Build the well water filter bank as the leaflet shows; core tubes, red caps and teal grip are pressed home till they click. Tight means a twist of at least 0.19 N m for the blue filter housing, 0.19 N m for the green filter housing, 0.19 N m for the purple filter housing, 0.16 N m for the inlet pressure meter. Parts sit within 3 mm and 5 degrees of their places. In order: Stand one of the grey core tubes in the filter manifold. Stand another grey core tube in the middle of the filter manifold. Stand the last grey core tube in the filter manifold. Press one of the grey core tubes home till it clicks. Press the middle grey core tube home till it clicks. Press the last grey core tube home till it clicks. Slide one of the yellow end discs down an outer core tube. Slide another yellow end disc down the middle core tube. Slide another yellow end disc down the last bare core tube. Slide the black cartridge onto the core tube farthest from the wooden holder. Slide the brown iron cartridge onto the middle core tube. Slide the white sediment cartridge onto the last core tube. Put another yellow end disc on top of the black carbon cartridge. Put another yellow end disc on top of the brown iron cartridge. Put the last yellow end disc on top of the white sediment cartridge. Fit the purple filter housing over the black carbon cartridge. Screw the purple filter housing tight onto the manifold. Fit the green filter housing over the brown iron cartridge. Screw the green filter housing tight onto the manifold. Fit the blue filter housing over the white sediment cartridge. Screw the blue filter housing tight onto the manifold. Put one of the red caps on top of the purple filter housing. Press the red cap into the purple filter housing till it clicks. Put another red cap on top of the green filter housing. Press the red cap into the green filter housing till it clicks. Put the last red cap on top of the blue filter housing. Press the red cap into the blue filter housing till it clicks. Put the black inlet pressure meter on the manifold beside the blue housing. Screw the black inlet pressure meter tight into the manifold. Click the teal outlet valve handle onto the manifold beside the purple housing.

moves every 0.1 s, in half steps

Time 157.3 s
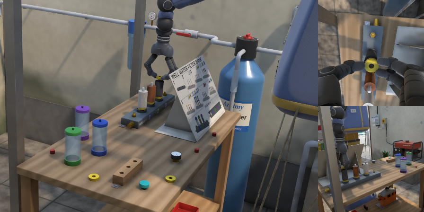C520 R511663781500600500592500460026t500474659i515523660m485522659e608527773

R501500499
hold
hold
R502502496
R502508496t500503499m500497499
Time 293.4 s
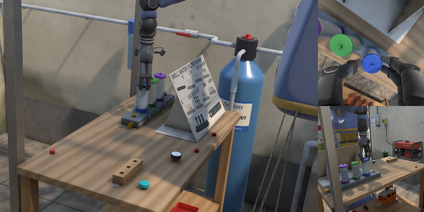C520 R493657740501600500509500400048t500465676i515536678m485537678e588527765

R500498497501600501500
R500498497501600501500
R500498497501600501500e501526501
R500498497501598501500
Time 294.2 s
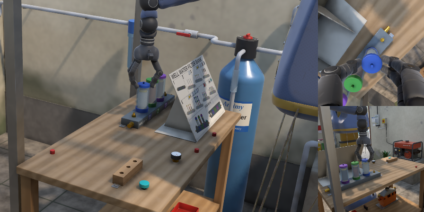C520 R494657739501600500401501489048t500465676i515535678m485536678e591536767

R499498496501598501500e499522499
R500498497500596500500t500515496i500488497m500488497
R500498497500596500500t500506499i500495499m500495499
R500498497500598500500t500499500i500501500m500501500e497520497
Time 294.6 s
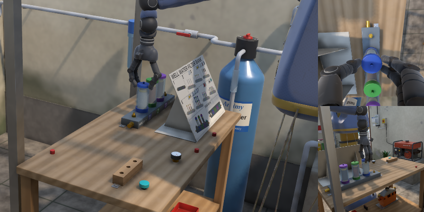C520 R493657739501600500413501549049t500464676i515535678m485536678e592541767

R500498497500578500500t500498500i500502500m500502500
R502498496500538500500t500497500i500503500m500503500
Rt500497500i500504500m500504500
Rt500494500i500506500m500505500
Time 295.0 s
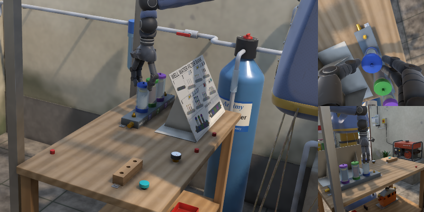C520 R494657739501600500435501576056t500460677i515539678m485540678e592542767

Rm500503500
Ri500503500
R500496497500488500500e493484498
R501496499501464499500e486468497
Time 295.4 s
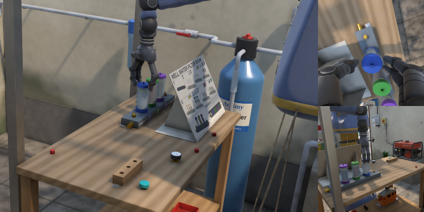C520 R493657739501600500430501571064t500456677i515543678m485542678e592541767

R501496499503438500500
R501496499500418500500e493480498
R503496500500406500500
R501496501500402500500e493480498
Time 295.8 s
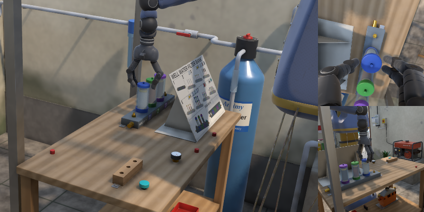C520 R494657739501600501402501518064t500456677i515543678m485542678e590535766

R503498500500402500500
R500494500500400500500
R501496499500400500500e492478497
R500496500500400500500
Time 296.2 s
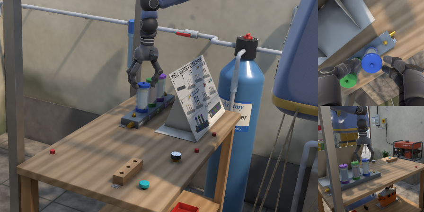C520 R494657740500600500411501455064t500456677i515543678m485542678e589530766

R499496499500400500500
R500498497501402499500
R499496499501402499500e485478495
R499496499500406500500
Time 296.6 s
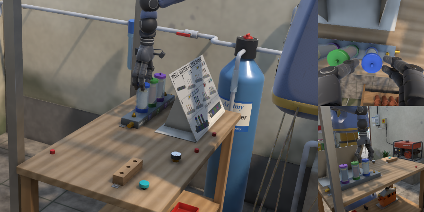C520 R493657740501600500472501404064t500456677i515543678m485542678e587525765

R499496499500410500500e493494495
R500498497500410500500
R499496496500406500500
R497492497500402500500e485474492
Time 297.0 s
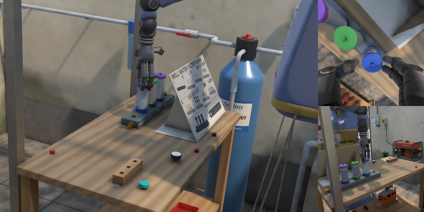C520 R493657740500600500539500408064t500456677i515543678m485542678e586523765

R500498494501400499500e479476489
R499496496501402499500
R502498496500402500500
R499496496500400500500e485472489
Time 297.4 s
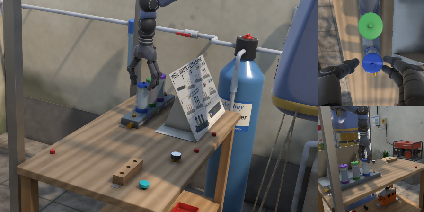C520 R492657740501600500590499457064t500456677i515543678m485542678e583517763

R502496496500398500500
R500496494500396500500
R500496494500396500500
R503496494501396499500e475470482
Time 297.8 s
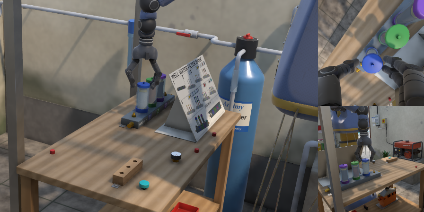C520 R492657739501600500595499532064t500456677i515543678m485542678e580511760

R502496496500396500500
R502496496500396500500t500505500i500495500m500495500
R504496496500396500500
R504496496500412500500t500505500m500495500e482474484
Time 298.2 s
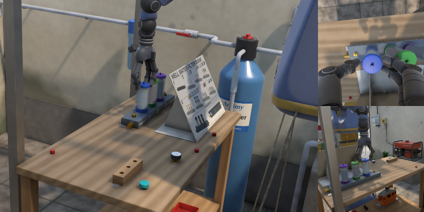C520 R493657739501600500547499588056t500460677i515539678m485539678e576503757

R503496497500452500500t500505500i500495500m500499500
Rt500505500i500495500m500501500
R500496497500498500500t500505500i500495500m500501500
Rt500502500i500498500m500498500
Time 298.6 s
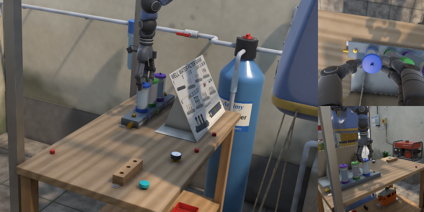C520 R493657739501600500535499594052t500463677i515537678m485539678e575500756

Rt500509498i500493499m500492499
R502498496500510500500t500515495i500488497m500487497e504522507
R500498497500532500500t500518494i500486496m500486497e523556525
R500498497500558500500t500518495i500484496m500485497e532574533
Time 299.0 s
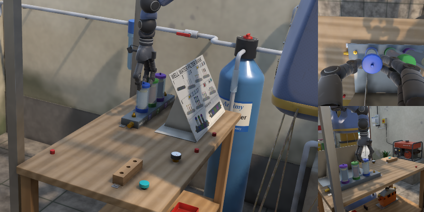C520 R493657739501600500544499590049t500465676i515536678m485537678e577505758

R501496499500584500500
R499496499500598500500
R499496499500604500500
R500496497501604501500
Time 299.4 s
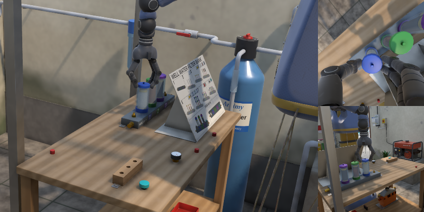C520 R492657739501600500594499534048t500465676i515536678m485537678e582515762

R500496497501604501500
R501496499501602501500e508528506
R501496499500602500500
R500496497500600500500
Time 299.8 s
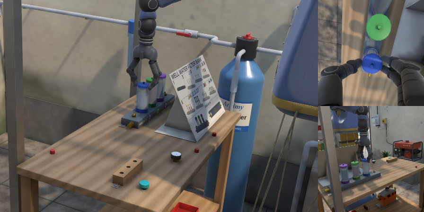C520 R493657740501600500592499460048t500465676i515536678m485537678e585521764

R500498497501596501500
R500496497501590501500e503512503
R500496497501590501500
R500498497501594501500e503516503
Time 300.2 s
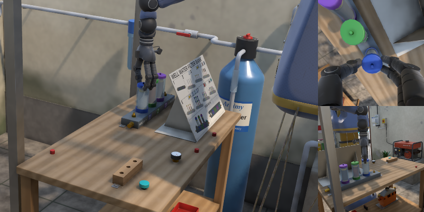C520 R493658740501600500546500411048t500465676i515536678m485537678e586525765

R501496499501596501500
R500496497500598500500
R500498497500600500500e507526502
R500496497501598501500
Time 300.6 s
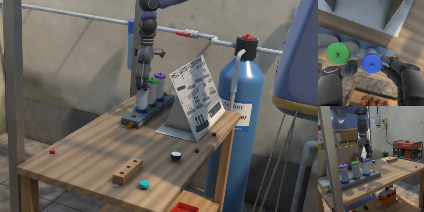C520 R494658740501600500476500403048t500465676i515536678m485537678e588530766

R500496497501598501500
R500498497501600501500e507524502
R500498497501600501500
R500498497501586501500
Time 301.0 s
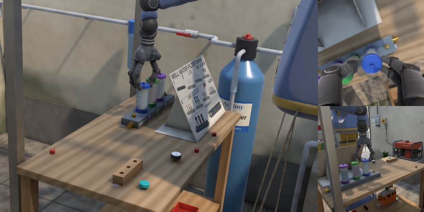C520 R494658740500600500418500443048t500465676i515535678m485536678e591534767

R500496497500560500500
R500496497500544500500
R499498499500538500500e496502498
R500496497501536499500
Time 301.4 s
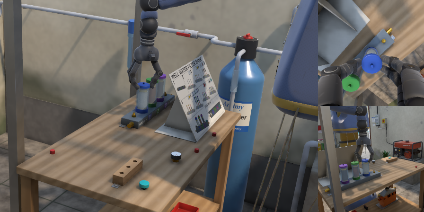C520 R494658740501600500404501473048t500465676i515535678m485536678e591537767

R500496497503536500500
R499498499501532501500e496496498
R501496499500522500500
R500496500500516500500e489488497
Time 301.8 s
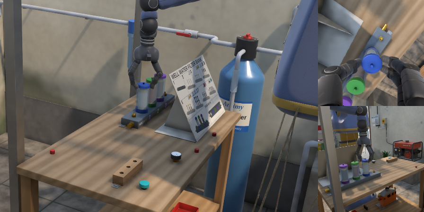C520 R494658739501600500400501492048t500465676i515535678m485536678e591536767

R500496497500498500500e496504498
hold
hold
hold
hold
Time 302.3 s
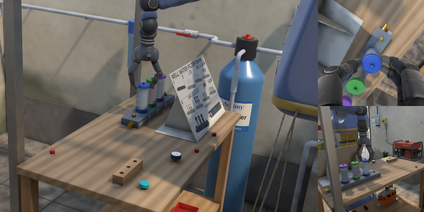C520 R494658739501600500400501491048t500465676i515535678m485536678e591536767

R501496499500506500500
R501496499500510500500
R500496497501508501500
hold
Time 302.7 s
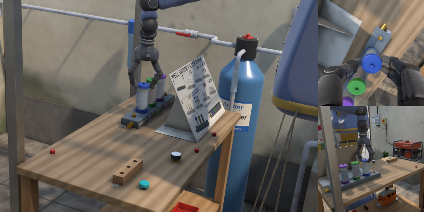C520 R494658739500600500400500495048t500465676i515535678m485536678e591536767

hold
Rt500517495i500487497m500487497
Rt500508500i500496501m500496501
Rt500485506i500517505m500514504
Rt500459505i500536505m500535505
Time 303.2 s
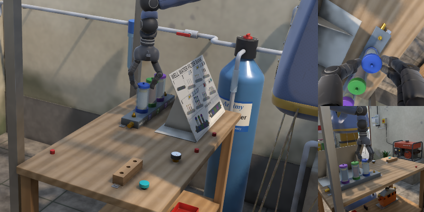C520 R494658739500600501400500495050t500464677i515536679m485537679e591536767

Rt500448500i500540503m500544501
Rt500458495i500541495m500542496
Rt500480495
R503496497t500491496
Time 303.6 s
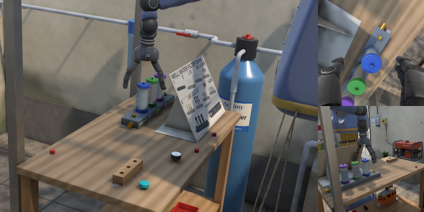C520 R494658739500600501400500496152t500412678i515585680m485587680e591536767

Rt500495498
R502494496
R502478496
R500464492t500505500i500496500m500496499e490474498
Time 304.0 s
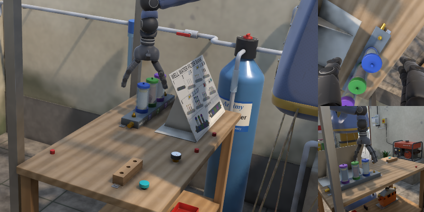C520 R494656739500600501400500496152t500407676i515590678m485590679e592535767

R496476469500494500500t500513500i500488500m500488499e483476494
R489496440500490500500i500488500
R489514426500488497500t500511500i500489500m500489500
R487510423500486500500t500508500i500489500m500488500
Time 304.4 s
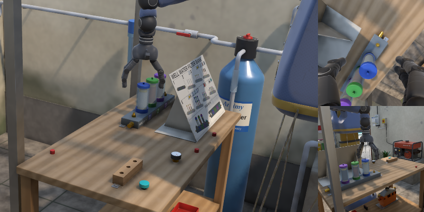C520 R492655729501600501400501490135t500420677i515577678m485578678e586533765

R487514423500484500500t500507500i500489500m500488500
R488514424500482500500t500506500i500489500m500488500e456510475
R488512422500482500500t500506500i500489500m500488500e459508475
R488510422500482500500t500507500i500489500m500488500e457508474
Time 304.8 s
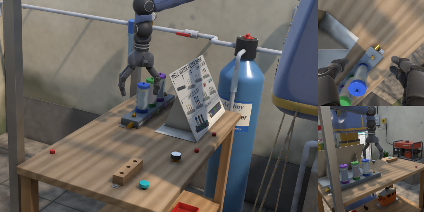C520 R488658714500600501403501478113t500428677i515564678m485563678e577535760

R488514422500480500500t500508500i500489500m500488500
R487512423500480500500t500509500i500489500m500488500
R488514424499480501500t500509499i500488498m500488496
R490514423499478501500t500509499i500488493m500488491
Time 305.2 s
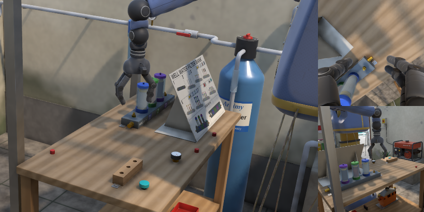C520 R485661700500600501406501465092t500437677i515553678m485551678e568538754

R497514422500478500500t500509500i500488488m500487485e456510467
R502516422500478500500t500510500i500487484m500488486
R512518424500478500500t500511496i500489488m500489490
R523520427500478500500t500512491i500489493m500490496
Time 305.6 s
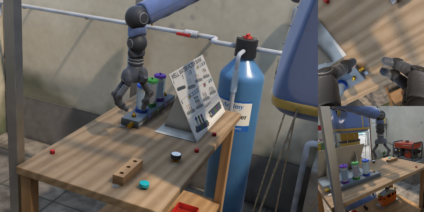C520 R485665684500600501413500450064t500448676i515535664m485534662e559540747

R537518437499478501500t500512486i500490498m500491499
R551520446499476501500t500513486i500494500m500495500
R563520456500476500500t500510490i500495500m500495500e504512502
R567518466500478500500t500508495i500495500m500496500
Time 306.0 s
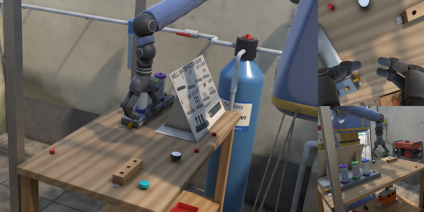C520 R493670671500600500423500436038t500465661i515525660m485525660e558543746

R570516476500478500500t500506499
R576516485500478500500t500505500
R577514492499478499500t500507501
R577516495499480499500t500503499i500499499m500499499e531506523
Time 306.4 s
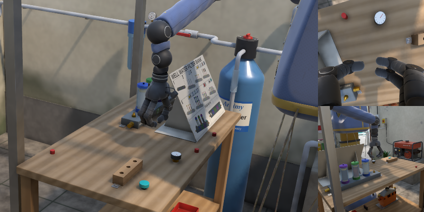C520 R508674667499600500435500424027t500472658i515521660m485522660e563546750

R577514495500480500500t500505498i500496498m500496498e532510520
R577514495500480500500t500500499i500499500m500499500e534510523
R578516494501480499500t500504499i500497499m500496499
R574514495501482499500t500501501i500502501m500502501
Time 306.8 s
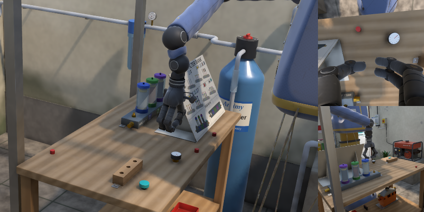C520 R526678666499600500448500414020t500476657i515519659m485519659e569548753

R577516495499482499500t500501501
R577518495499484499500
R575522497500484500500
R568526495500486500500e529520511
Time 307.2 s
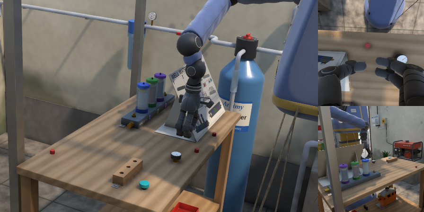C520 R542682665499600500459499409021t500477658i515520660m485521660e576552757

R557534494500488500500
R540538496500492500500
R521534497500496500500
R509524498
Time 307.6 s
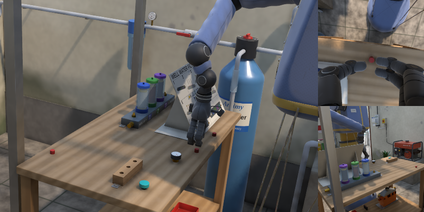C520 R551690664499600500465499406021t500477658i515521660m485521660e580558758

R501514499
R500508497
hold
hold
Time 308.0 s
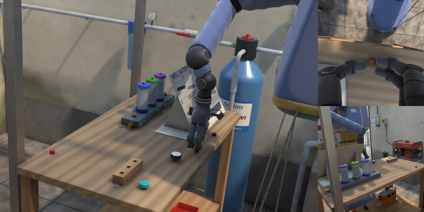C520 R551692665499600500465499406021t500477658i515521660m485521660e581560758

hold
R501508499
R501520499501500499500
R501528499
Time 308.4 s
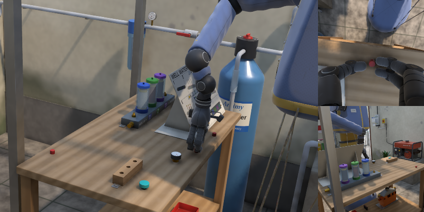C520 R552695665500600500465500406021t500477658i515521660m485521660e581561757

R500526497t500504500i500496500m500496500
R500518497t500505500i500495500m500495500
R503506497t500505500
Rt500504500i500496500m500495500
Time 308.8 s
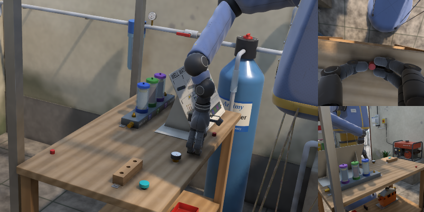C520 R551699664500600500465500406012t500482658i515516659m485517660e580564756

R501500499i500496501m500496501
Rt500503501i500496501m500496501
Rt500498500i500496500m500495500
Rt500499500i500499500m500499500
Rt500501499i500499499m500499499
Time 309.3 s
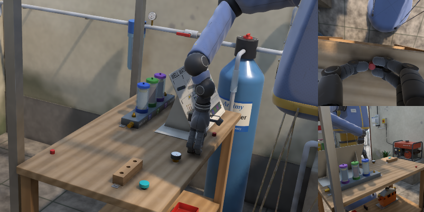C520 R551699664500600500465500406008t500482658i515513660m485512660e581564756

Rt500504498i500499499m500499499
Ri500498499
R501498499t500504498i500497499m500498499
R501486499e501488504
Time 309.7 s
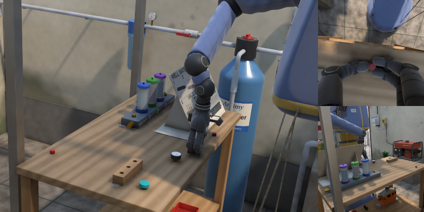C520 R551699664500600500465500406006t500484657i515513659m485513659e581564757

R501470499500498500500t500503499e501476507
R501444499500494500500m500497499e500462508
R501424499500490500500e501450513
R500404500500484500500t500503499i500497499e502434517
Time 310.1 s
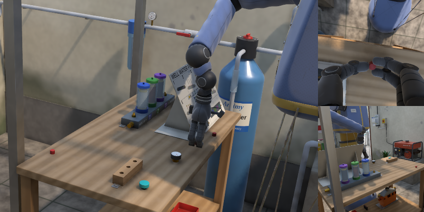C520 R552688665500600500469499405006t500484657i515513660m485512660e580556758

R499390501501480499500
R498384504501480499500
R497384508501478499500e513416520
R495386513501476499500e516412518
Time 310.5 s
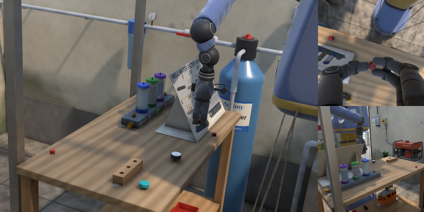C520 R551665666499600500484500401005t500485658i515513660m485512660e581540761

R492386515501474499500e523414520
R492388521501472499500
R489388529500472497500e548416524
R485392540500472497500e561420526
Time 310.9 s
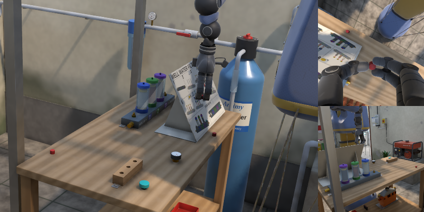C520 R549642672499600500504500400005t500485658i515513660m485512660e587522765

R479402551501470499500e572432529
R474422570501470499500e581452529
R468438586501470499500e585462528
R464466597501470499500e580450522
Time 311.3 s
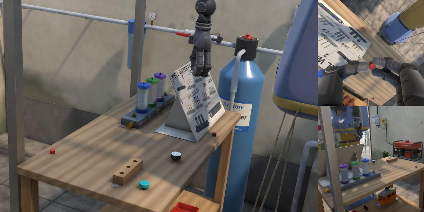C520 R545626684500600500523500403005t500485658i515513660m485512660e602509770

R463492602500468500500e567444512
R460500601501468501500e553466508
R460502601503470500500e546492512
R464506595503472500500e542506513
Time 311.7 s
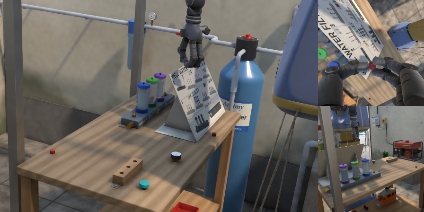C520 R536624709500600499547499412005t500485658i515513660m485512660e614502772

R469506588501474501500e532510509
R472504579501476501500
R472502574503478503500
R474502570504480502500
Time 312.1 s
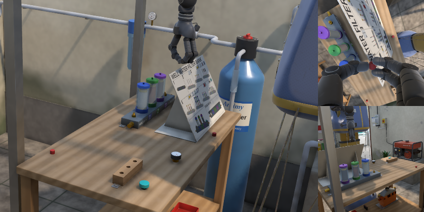C520 R531626725500600499561499421005t500485658i515513660m485512660e620503774

R476502565503482500500
R474502564501482501500
R476504565501482501500t500503499i500496498e503500500
R476502568503482500500
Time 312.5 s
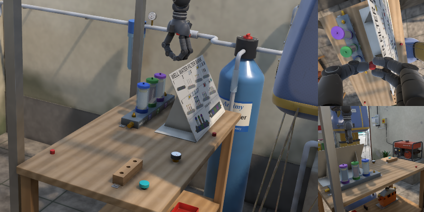C520 R525627742500600499572499431005t500485658i515513660m485512660e620504774

R474502570503482500500e496512501
R471504581501480501500e494522503
R466510593501476501500e490516501
R463518599501476501500e475510496
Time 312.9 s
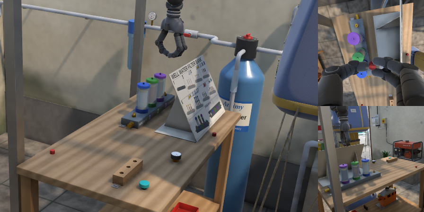C520 R518629760500600499582499443005t500484658i515512660m485512660e619506774

R466530596503478500500
R469550585503480500500
R473566568501482501500
R485574543503486503500
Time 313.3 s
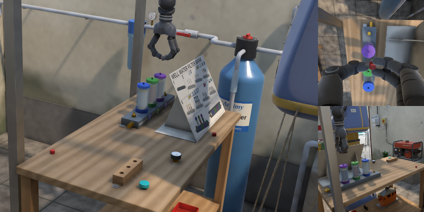C520 R512640779501600498590498456005t500484658i515512660m485512660e611510773

R495570518503490503500
R500550500e480524496
R502530496e483516496
R500512494e494516500
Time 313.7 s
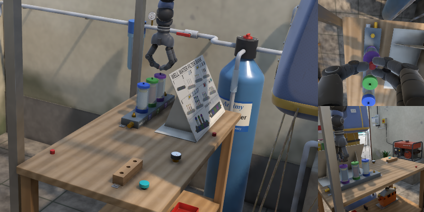C520 R511652782500600499592499461005t500484658i515512660m485512660e607515772

R502506496e499522501
Re499518501
hold
R500496497
